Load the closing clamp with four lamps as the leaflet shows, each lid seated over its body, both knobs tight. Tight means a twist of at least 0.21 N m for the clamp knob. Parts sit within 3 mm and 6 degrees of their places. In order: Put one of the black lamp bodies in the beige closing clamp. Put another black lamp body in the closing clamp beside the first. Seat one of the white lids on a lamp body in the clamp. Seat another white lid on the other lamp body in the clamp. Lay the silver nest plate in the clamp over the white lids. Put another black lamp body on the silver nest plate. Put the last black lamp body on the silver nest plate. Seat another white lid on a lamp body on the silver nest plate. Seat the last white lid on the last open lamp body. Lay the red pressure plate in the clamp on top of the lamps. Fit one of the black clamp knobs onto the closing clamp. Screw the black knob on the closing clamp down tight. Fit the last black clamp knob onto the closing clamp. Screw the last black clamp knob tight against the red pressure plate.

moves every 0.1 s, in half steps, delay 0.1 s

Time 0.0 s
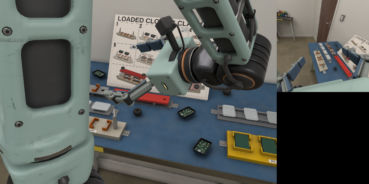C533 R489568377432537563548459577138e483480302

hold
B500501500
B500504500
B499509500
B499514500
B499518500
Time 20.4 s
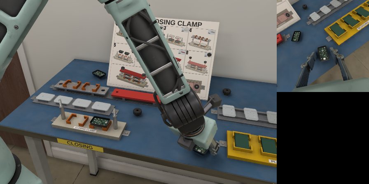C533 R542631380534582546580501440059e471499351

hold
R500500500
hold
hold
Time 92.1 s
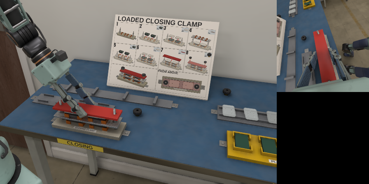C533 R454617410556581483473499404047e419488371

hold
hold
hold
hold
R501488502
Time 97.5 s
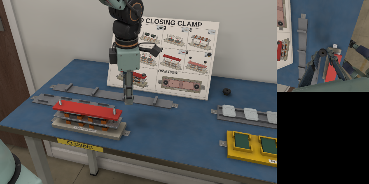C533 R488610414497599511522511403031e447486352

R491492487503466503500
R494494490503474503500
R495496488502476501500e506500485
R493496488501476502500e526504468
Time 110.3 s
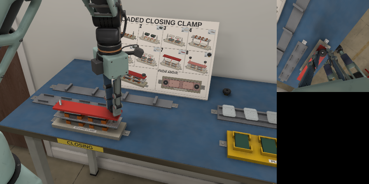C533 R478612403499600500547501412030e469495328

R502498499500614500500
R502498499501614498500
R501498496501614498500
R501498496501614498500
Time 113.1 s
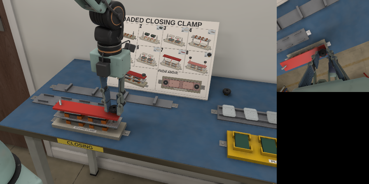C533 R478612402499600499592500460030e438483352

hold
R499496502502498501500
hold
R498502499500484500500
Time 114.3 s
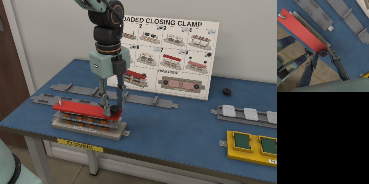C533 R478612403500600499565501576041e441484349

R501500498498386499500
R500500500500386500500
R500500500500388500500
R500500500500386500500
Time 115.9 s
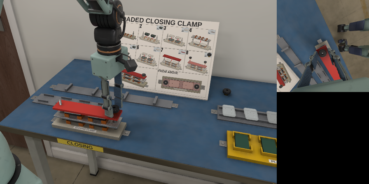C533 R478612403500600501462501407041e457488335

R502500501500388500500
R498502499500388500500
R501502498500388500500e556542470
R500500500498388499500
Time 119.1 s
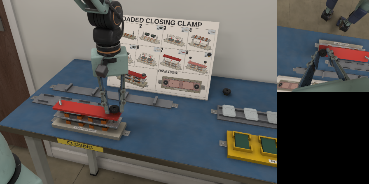C533 R478612403501600501400501497031e448485342

R497498495499612502500e487498511
R497498495499614502500
R497498495499616502500
R497498495499614502500
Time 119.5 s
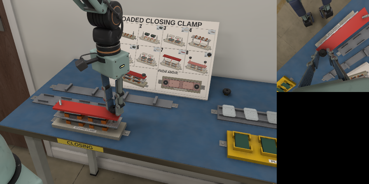C533 R478612403502600501433501574031e445484345

R495498496499614502500
R495498496499614502500
R495498496501614502500
R494498498501614502500
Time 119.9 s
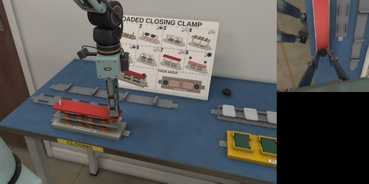C533 R479613403502600499515501599031e442484348

R494498498501612502500
R496498501501614502500
R496498501501614502500e497500503
R496498501502616501500
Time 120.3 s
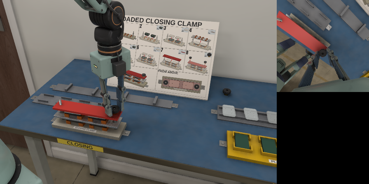C533 R478613403500600499585501553031e440484350

R496498501500614500500
R498498501499614502500
R498498501501598502500
R498498501502554501500
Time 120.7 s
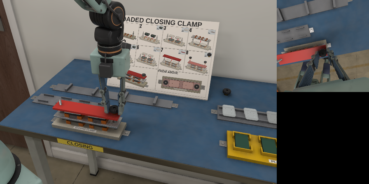C533 R478613403499600499595500470031e439484351

R498498501500516500500
hold
R499498502500500500500
hold
R499498502500498500510
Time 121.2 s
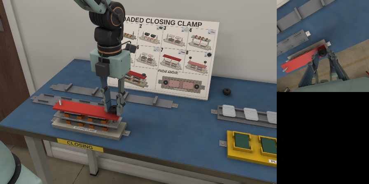C533 R478613403499600500589500455031e438483352

hold
hold
hold
R500500500500486500500
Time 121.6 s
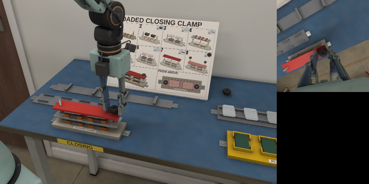C533 R478612403499600500590500456041e438483352

R498500499500444500500
R501500498500404500500
R501500498498388499500
R500500500498388499500e513502491
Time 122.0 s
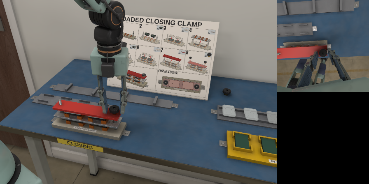C533 R478612403499600499600501504041e439483351

R500500500500388500500
R501500498500390500500
R500500500498388499500
R499500502498386499500
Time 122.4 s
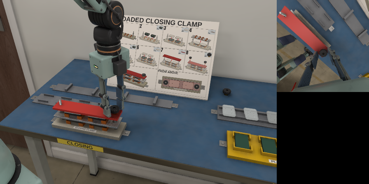C533 R478612403500600499562501578041e441484349

R500500500500386500500
R500500500500386500500e512500487
R500500500500388500500
R500502500498388499500
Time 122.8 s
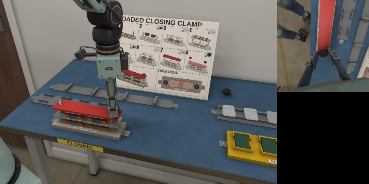C533 R478612403501600500481501598041e442484347

R500500500498388499500
R500500500500388500500
R500500500500386500500e517504482
R500500500500388500500
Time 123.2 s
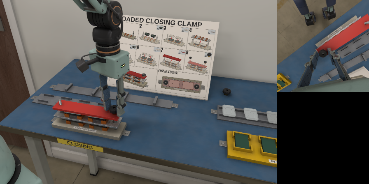C533 R478612403501600500414501550041e445484345

R500500500498388499500
R500500500498390499500
R500500500500388500500e529508479
R501500498500388500500
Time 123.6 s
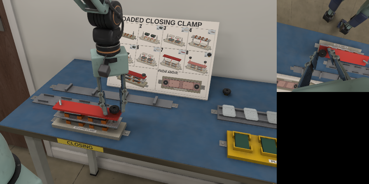C533 R478612403501600500403501477041e449485342

R501500498500386500500
R500502500500388500500e541518474
R500502500500390500500
R500500500498390499500
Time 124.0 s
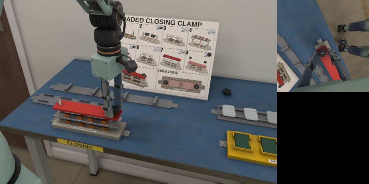C533 R478612403499600501463501407041e457488336

R499500502498388499500
R500502500500388500500e555536468
R501500498500388500500
R501500498500390500500
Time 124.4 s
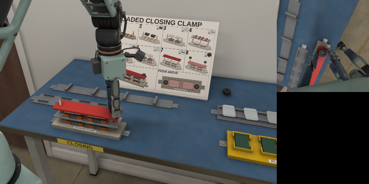C533 R478612403499600500547501412041e468494330

R500502500500388500500
R500502500500402500500
R500500500500444500500
hold
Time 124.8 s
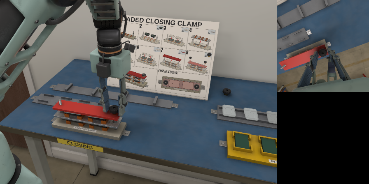C533 R478612403499600500594501467041e478503324

hold
R500500500500500500482
hold
hold
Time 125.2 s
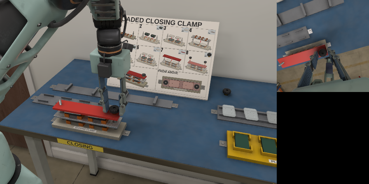C533 R478612403499600500595501470038e479504323

hold
R500500500500502500500
R500500500500534500500
R498500499500578500500
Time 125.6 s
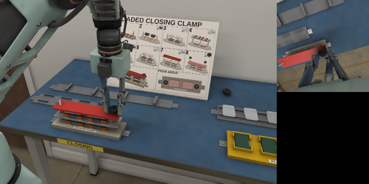C533 R478612403499600500594501466031e479504323

R500500500500602500500
R500500500500610500500
R500500500500610500500
R501500498500610500500
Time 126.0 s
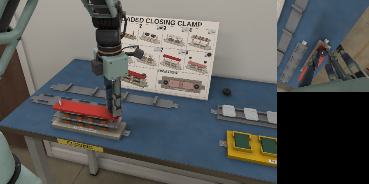C533 R478612403499600501544501410030e470496328

R501500498500610500500
R502500499500610500500
R501500498500608500500
R501500496500610500500e462482525
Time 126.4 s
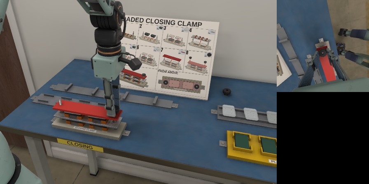C533 R478613403499600502464501407030e459489335

R501500496500610500500
R501500496500610500500
R501500496498610499500
R499498496498608501500
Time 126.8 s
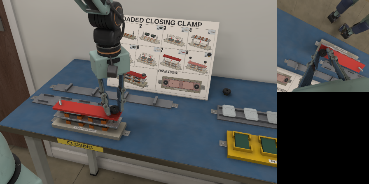C533 R478613403500600502410501456030e451486340

R499498496499608502500
R499498496500608500500
R497498495499608502500
R497498495499612502500e489498509
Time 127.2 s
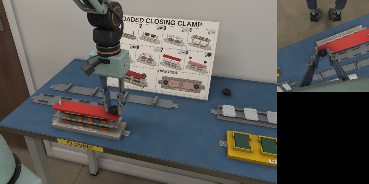C533 R478613403501600501411501546030e446484344

R497498495499610502500
R495498495499610502500
R495498496499610502500
R495498496501608502500
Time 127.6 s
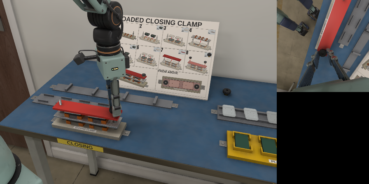C533 R479613403502600499475501597030e443484347

R494498498501608502500
R494498498501610502500
R494498498501608502500
R494498500502608501500
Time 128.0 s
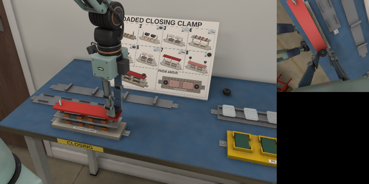C533 R479613403500600499555501583030e441484349

R496498501500594500500
R496498501500578500500e498500499
R496498501502568501500
R496498501502564501500
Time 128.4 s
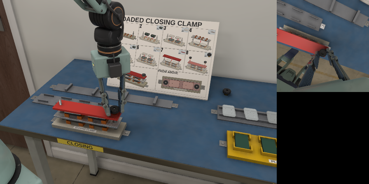C533 R478613403500600499595500531031e440484350

R498498501499546502500
R499498498499520502500
hold
hold
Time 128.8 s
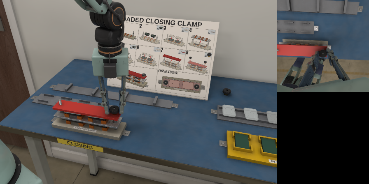C533 R478613403499600500600501504030e440484351

R497498497498516499500
R497498497498532499500
R497498497499526502500
hold
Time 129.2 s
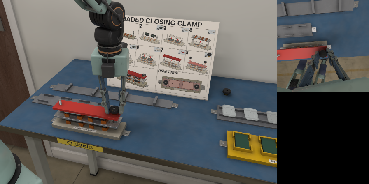C533 R478613403499600500600500490030e439484351

hold
R500500500500500500500
hold
hold
hold
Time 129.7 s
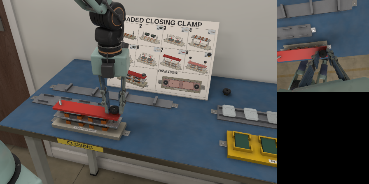C533 R478613403499600500599501489030e439484351

R498500499500500500516
hold
hold
hold
hold
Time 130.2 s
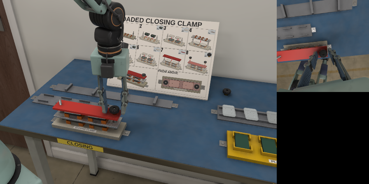C533 R478613403499600500599501489046e439484351

hold
R501486498
R505472497500502500500
R527464506504506499500
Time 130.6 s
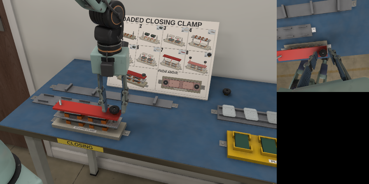C533 R478612403499600500599501489046e439483351

R557464518508508500506
R591470525513510499500
R614478530518514497500
R623486528520516495500
